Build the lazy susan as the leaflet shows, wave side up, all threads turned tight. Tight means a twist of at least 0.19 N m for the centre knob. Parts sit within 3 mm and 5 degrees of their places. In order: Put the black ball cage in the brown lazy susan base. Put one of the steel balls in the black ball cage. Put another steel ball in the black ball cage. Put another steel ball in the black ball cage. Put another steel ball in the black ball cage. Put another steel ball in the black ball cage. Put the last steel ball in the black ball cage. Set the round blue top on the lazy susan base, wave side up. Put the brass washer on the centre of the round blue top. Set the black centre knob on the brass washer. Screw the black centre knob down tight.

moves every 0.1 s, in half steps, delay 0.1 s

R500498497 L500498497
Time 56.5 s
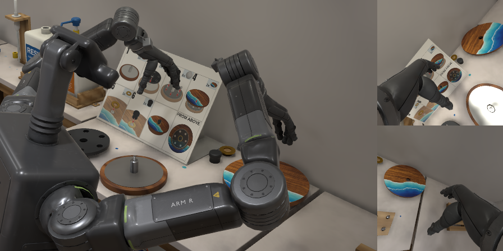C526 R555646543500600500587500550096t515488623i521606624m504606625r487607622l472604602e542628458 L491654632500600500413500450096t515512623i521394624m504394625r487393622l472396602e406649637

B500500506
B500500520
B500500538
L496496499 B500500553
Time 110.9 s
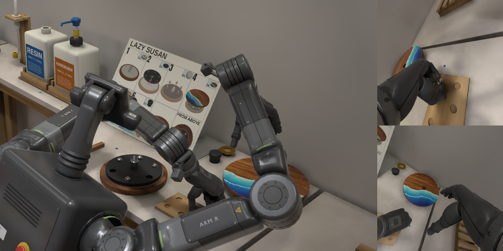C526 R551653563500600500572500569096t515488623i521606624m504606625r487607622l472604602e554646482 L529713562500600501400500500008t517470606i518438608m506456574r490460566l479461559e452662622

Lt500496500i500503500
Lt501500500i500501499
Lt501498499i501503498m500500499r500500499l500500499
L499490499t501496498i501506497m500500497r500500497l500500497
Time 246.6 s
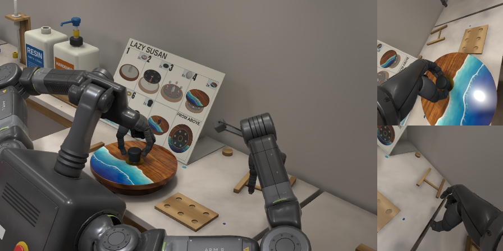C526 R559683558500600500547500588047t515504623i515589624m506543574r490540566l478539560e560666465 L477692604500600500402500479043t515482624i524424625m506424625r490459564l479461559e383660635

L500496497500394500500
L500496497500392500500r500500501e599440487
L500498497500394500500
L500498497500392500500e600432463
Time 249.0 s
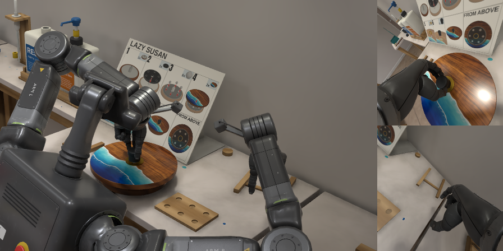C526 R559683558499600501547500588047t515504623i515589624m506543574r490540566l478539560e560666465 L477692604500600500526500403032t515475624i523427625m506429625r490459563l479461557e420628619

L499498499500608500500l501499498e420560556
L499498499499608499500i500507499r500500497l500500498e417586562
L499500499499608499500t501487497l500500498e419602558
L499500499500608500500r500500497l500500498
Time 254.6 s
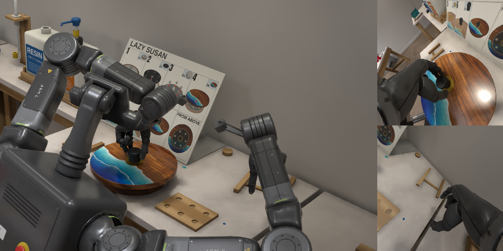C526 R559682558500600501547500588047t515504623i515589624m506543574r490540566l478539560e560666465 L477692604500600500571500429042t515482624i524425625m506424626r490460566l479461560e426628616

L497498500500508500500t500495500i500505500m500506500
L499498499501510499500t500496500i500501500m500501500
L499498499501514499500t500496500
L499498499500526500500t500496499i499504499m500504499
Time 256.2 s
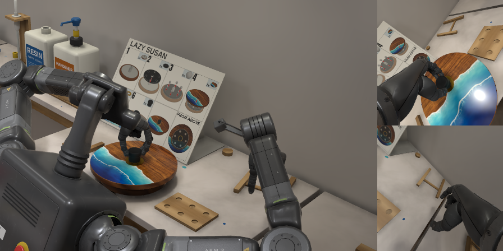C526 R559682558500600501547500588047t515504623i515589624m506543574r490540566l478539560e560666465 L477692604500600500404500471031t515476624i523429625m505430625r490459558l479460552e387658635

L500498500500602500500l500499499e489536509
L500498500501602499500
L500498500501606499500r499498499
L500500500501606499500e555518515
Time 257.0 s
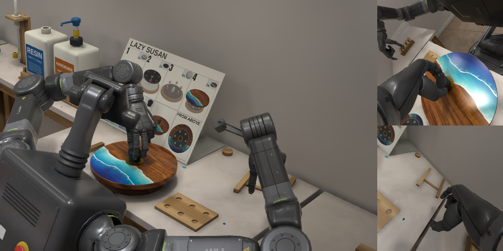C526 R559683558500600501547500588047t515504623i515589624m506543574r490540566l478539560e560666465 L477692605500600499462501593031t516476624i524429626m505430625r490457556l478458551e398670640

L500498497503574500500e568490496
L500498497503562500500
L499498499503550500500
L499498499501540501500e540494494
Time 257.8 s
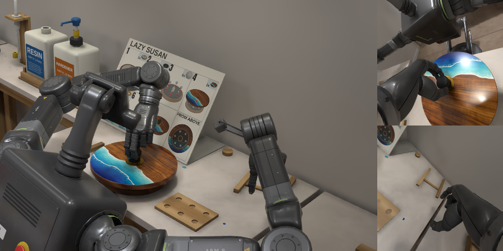C526 R559683558500600501547500588047t515504623i515589624m506543574r490540566l478539560e560666465 L478692605500600500526500597030t519476624i524429626m506431625r490457556l478458551e416668639

hold
L497498500500524500500
L499498499500546500500
L499498499500554500500t495476492e547494490
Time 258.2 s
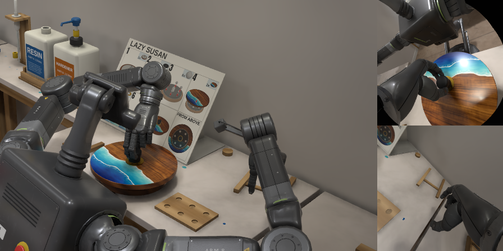C526 R559682558500600501547500588047t515504623i515589624m506543574r490540566l478539560e560666465 L477692604500600499535500594031t518476624i524429626m506430625r490457556l478458551e418668639

L499498499501550499500e530468487
L497498500501544499500t492476492e520446483
L497498500500534500500e511446483
L497498500500520500500
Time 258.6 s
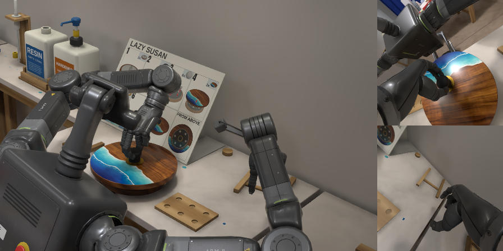C526 R559682558500600501547500588047t515504623i515589624m506543574r490540566l478539560e560666465 L478692604500600500563500577030t520475624i523428626m506431625r490457556l478458551e424663636

Lt489476492m500510497
hold
Lt487476492
hold
Lt494488497i500507498m501505498
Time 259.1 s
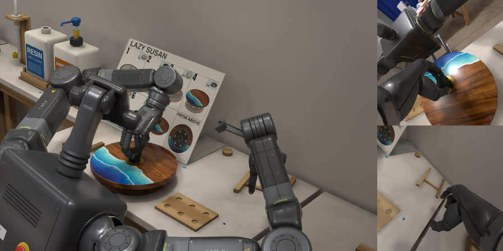C526 R559682558500600501547500588047t515504623i515589624m506543574r490540566l478539560e560666465 L477692604500600499567500574030t521475624i523428626m505431625r490457556l478458551e424659635

Lt501500500i500501500m501500500
Lt500501500i500499500m500499500
Lt500502500i500499500m500498500
L499488501t499502500i500498500m500498500e504482493
L497472500t499502500i500497500m500497500e501464487
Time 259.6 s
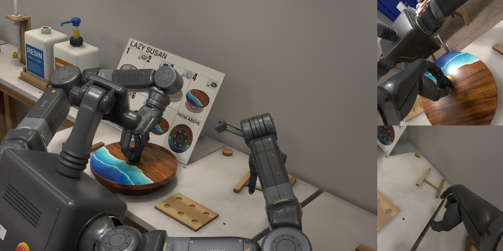C526 R559683558499600501547500588047t515504623i515589624m506543574r490540566l478539560e560666465 L478692604500600499568500574034t522477624i523426626m505429625r490457556l478458551e424659635

Re499494499 L496456499501496499500t497508500i500492500m500491500r500501504l500501501e494458486
L492454500500484500500t496513500i500488500m501486500l501502505e490468490
L487456507500472500500t495516500i500486500m501485500r500502507l500501504
L482454513500464500500i500492500r500500504l500501503
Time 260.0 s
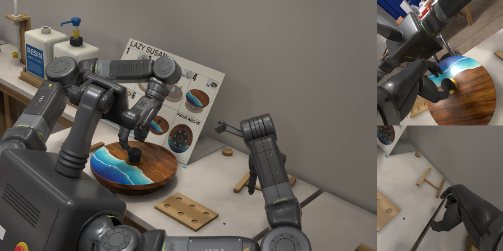C526 R559683558499600501547500588047t515504623i515589624m506543574r490540566l478539560e560665464 L477684605500600500562500578054t519487624i524416626m505418625r490458559l478460554e422652633

L473458513500462500500r500499503l500500502
L470468513500460500500t499502500r500500502
L469474515500460500500t499501500r500500502l501500502
L466480517500460500500e443496504
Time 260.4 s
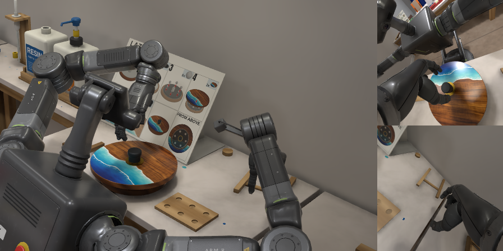C526 R559682558500600501547500588047t515504623i515589624m506543574r490540566l478539560e560665465 L472677608500600500538500592069t516495624i524411626m506411625r490458564l478460557e413649633

L465482519500460500500r500501501l500500502
L463482517500460500500r500501501l500500502
L463482517500460500500
L465482519500460500500r500501501
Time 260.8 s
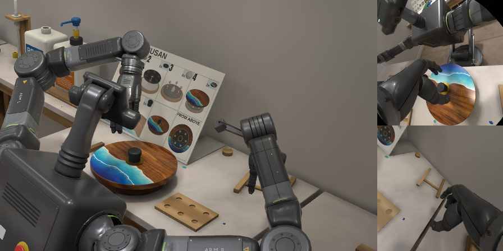C526 R559683558500600501547500588047t515504623i515589624m506543574r490540566l478539560e560665465 L464673612500600500506500600070t515496624i524411626m506411625r490459565l478460559e398650634

L466482517500460500500
L468484516500464500500e455520501
L475486512500472500500
L487492504500486500500
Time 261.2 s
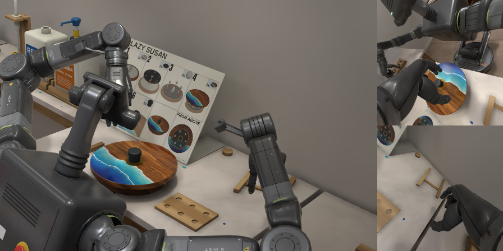C526 R559683558500600501547500588047t515504623i515589624m506543574r490540566l478539560e560665465 L458670615500600500483500598070t515496624i524411626m506411625r490460566l478460559e389652634

hold
hold
hold
hold
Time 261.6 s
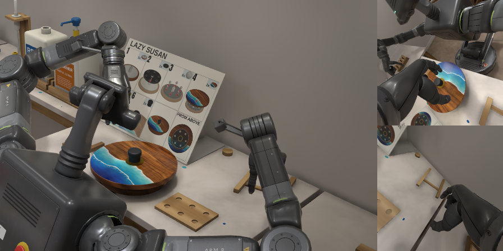C526 R559682558500600501547500588047t515504623i515589624m506543574r490540566l478539560e560665465 L457670616500600500479500598070t515496624i524411626m506411625r490460566l478460559e387653634

hold
hold
hold
hold
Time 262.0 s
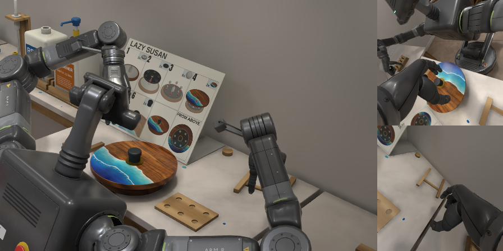C526 R559682558500600501547500588047t515504623i515589624m506543574r490540566l478539560e560665465 L457670616500600500479500598070t515496624i524411626m506411625r490460566l478460559e387653634

hold
hold
hold
hold
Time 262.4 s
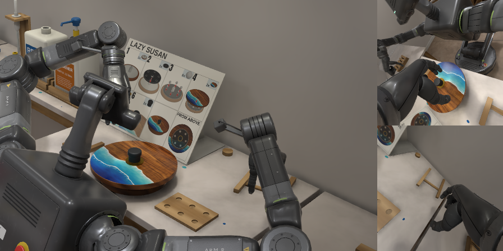C526 R559682558500600501547500588047t515504623i515589624m506543574r490540566l478539560e560665465 L457670616500600500479500598070t515496624i524411626m506411625r490460566l478460559e387653634

done
